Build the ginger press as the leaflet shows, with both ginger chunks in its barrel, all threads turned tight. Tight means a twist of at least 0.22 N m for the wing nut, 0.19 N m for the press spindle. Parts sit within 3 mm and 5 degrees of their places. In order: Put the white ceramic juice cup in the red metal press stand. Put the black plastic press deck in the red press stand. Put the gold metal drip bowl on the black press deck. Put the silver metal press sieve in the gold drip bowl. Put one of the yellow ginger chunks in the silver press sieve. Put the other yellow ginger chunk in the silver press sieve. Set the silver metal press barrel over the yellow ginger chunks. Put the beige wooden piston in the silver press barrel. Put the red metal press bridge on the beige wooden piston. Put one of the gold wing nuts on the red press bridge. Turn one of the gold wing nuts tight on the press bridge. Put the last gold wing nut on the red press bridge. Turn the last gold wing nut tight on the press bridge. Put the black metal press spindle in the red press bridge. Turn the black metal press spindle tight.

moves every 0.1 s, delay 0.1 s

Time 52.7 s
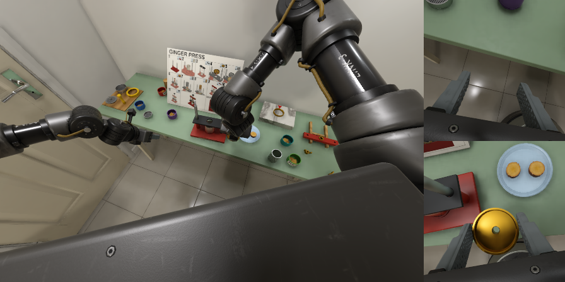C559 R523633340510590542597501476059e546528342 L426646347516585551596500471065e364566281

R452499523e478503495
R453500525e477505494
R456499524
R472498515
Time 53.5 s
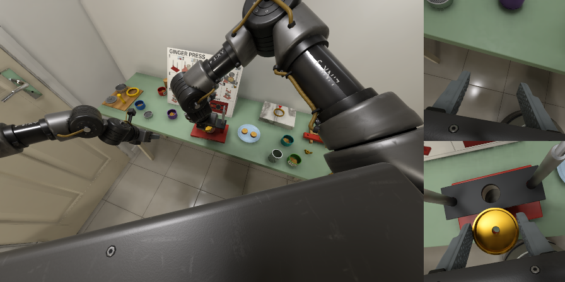C559 R495633353510591541597500476059e531530338 L426646346516585551596500470065e364566281

hold
R504500518
R509500534
R510500532500500500500
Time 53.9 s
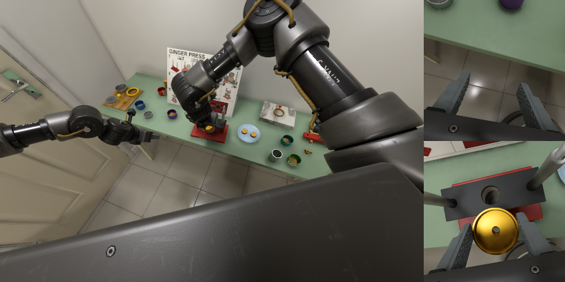C559 R496633356510591541597500476059e533530339 L426646347516585551596500471065e364566281

R507501521
R502503511
R500505505
R500509502
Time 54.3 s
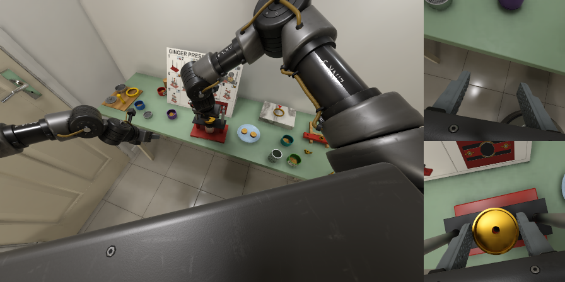C559 R498634365510591541597500476059e537532340 L426646346516585551596500471065e363566281

R501511501
R501509500
R500506499
hold
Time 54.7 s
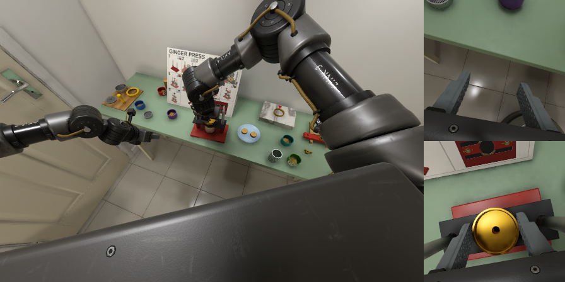C559 R498638366510591541597500476059e537535341 L426646346516585551596500470065e364566281

hold
hold
R500500500
R500501500500500500514
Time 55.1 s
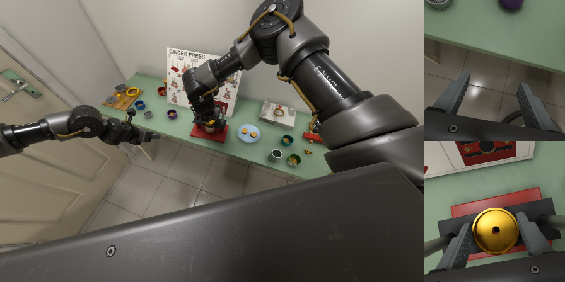C559 R498639366510590541597500476059e537536341 L426646346516585551596500470065e364566281

hold
hold
hold
R500499499
R499493495
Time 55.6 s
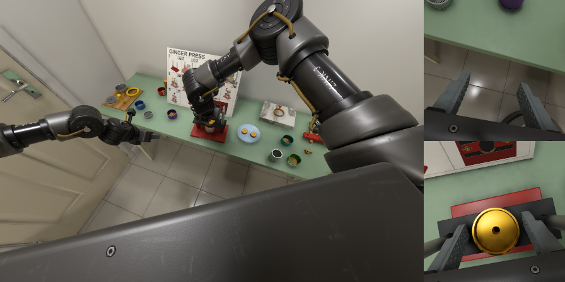C559 R498639366510590541597500476073e537536341 L426646346516585551596500470065e364566281

R498487490e497487497
R496483483e494483495
R495480476
R493478472
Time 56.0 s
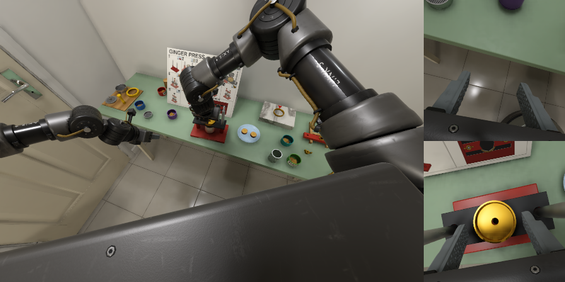C559 R497635362510590542597500476073e535532340 L426647346516585551596500470065e364566281

R493479473
R496487483
hold
hold
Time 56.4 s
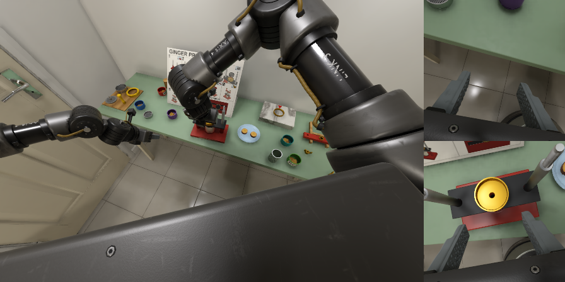C559 R495626352510590542597500476073e532525337 L426646347516585551596500470065e364566281

hold
hold
hold
R509501497501492500500 L492498518501498500510
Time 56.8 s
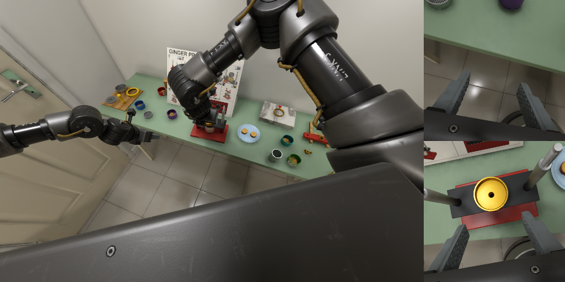C559 R495627352510590541597500476073e532525337 L426646346516585551596500470065e364566281

R518504496502485500500 L484497537501495500500
R522505497502482500500 L482497544502494500500
R522505497501482500500 L483497544502495500500
R521504497501482500500 L481496544502494500500
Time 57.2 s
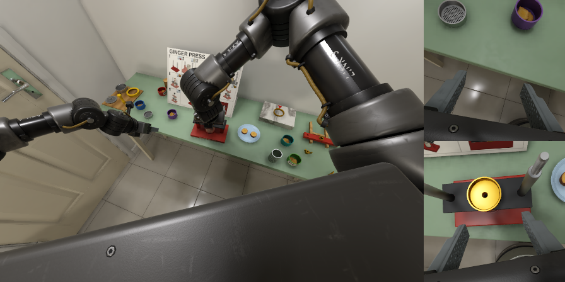C559 R501628351503589545600500494073e539525339 L421646359513584553597500476075e366566284

R521503497502482500500e535501507 L481495544503494499500
R521503499502483501500 L481496543503494500500
R521504500502483501500e549513507 L481497543503494500500
R523505502501482500500e562522506 L482496544503494500500
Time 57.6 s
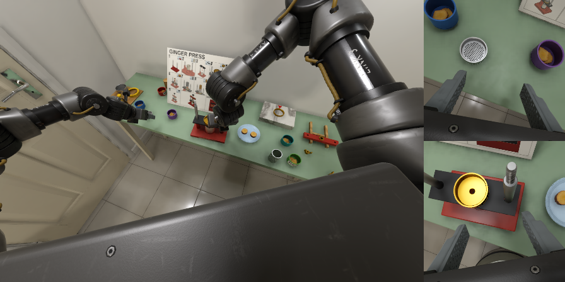C559 R510629350490588546598500520073e554526343 L413644378509582556599500484075e372566290

R526505505501482500500 L483497540502495500500
R528504507502482501500 L489497525502496500500
R530505509502482502500
R530504511502482502500
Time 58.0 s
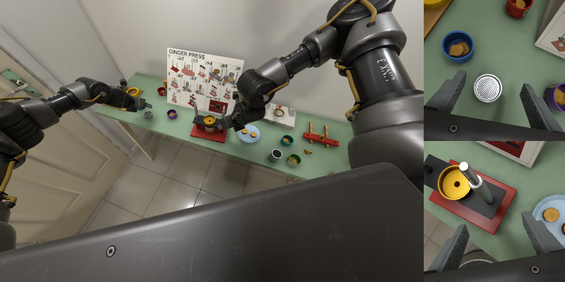C559 R520632351478587543589500545073e582535343 L405643393505581559600500491075e380567297

R531503514502482502500 L500500499
R531504516502482501500
R531505518501482501500
R529504518501482502500e539508473 L500500500
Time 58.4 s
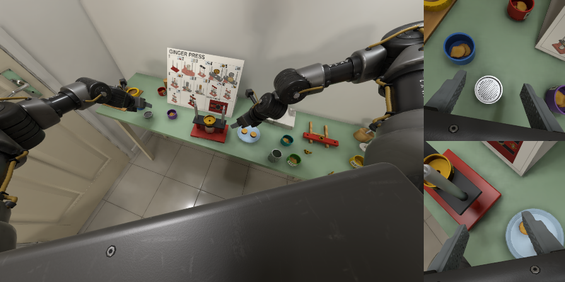C559 R534634358465586538574500567073e613544332 L405643393505580560600500492075e380567297

R527503516502483502500e530505477
R517502509502489501500
R507501503
hold
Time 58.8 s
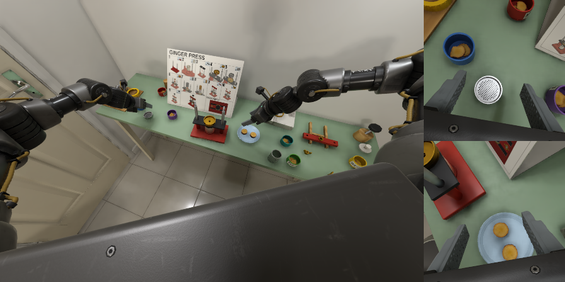C559 R544636364456584531558500582073e626547322 L405644393505580560600500492075e380567297

hold
hold
hold
L501499500
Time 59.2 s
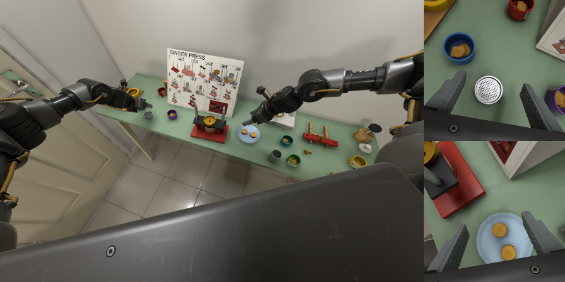C559 R544636364456584531557500582073e627547322 L405644393505580560600500492075e381567297

L500499501
hold
hold
hold
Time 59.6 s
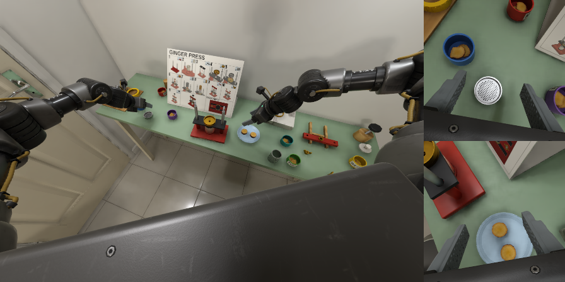C559 R544636364456584531557500582073e626547322 L405644394505580560600500492075e381567297

L500515500
L499530501
L499536502
L500531502
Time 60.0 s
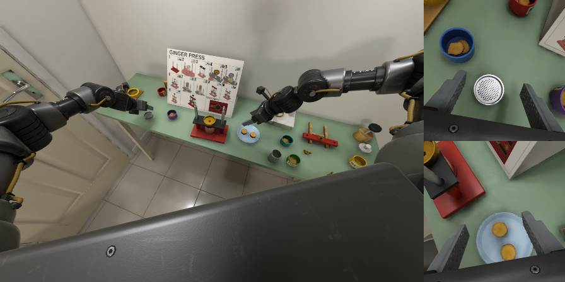C559 R544636364456584531557500582073e626547322 L405650394505580560600500492075e382571298

L500522500
L500511499
hold
hold
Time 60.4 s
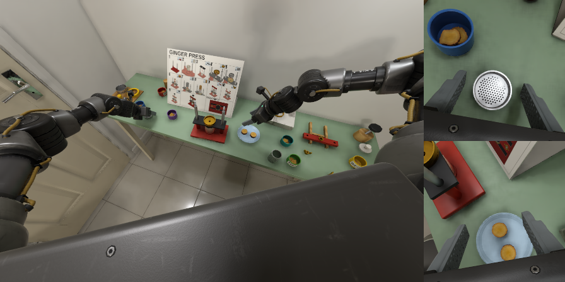C559 R544636364456584531557500582073e626547322 L405660394505580560600500492075e386577298

hold
L500500500499500500466
L500500500
hold
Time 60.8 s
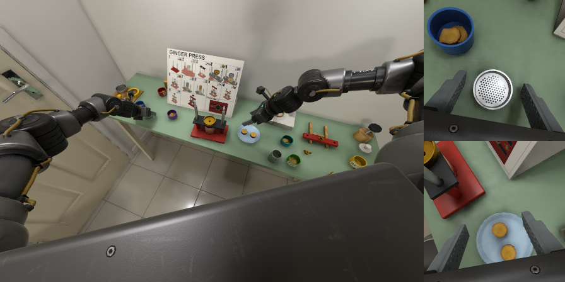C559 R544636364456584531557500582073e626547322 L405660394505581559600500492070e387577298

hold
hold
hold
L500491500
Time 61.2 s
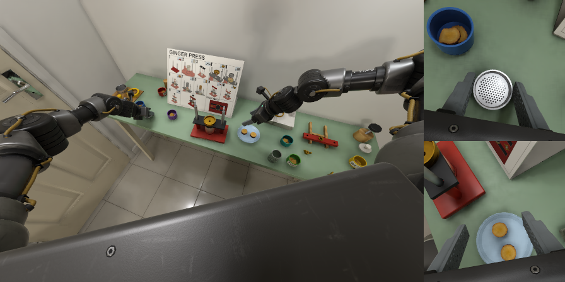C559 R544636364456584531557500582073e626547322 L405660394505581559600500492052e387577299

L501476499
L506465495501501500500
L517465486
L527471477500502500500
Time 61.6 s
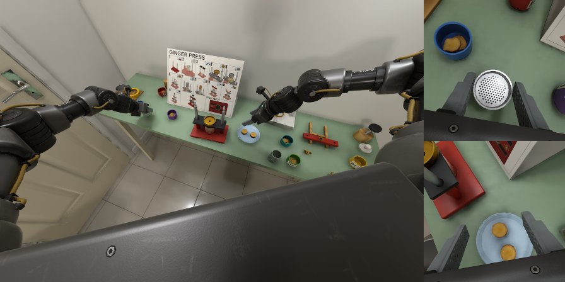C559 R544636364456584531557500582073e626547322 L407650392505580560600500491052e383572297

L535477471
L540482468499502500500e493488498
L542483467499503500500
L542484467499503500500
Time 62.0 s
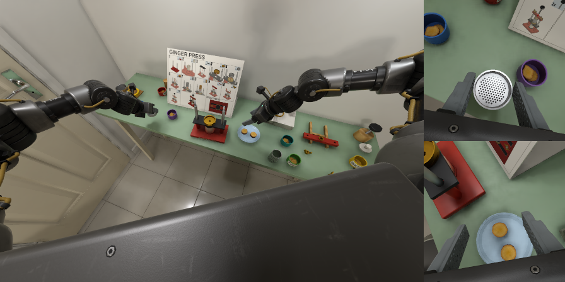C559 R544635364456584531557500582073e627547322 L422639380507580559599500488052e377565295

L544484468500503500500
L545487470
L547489472499502500500
L549491476499503500500
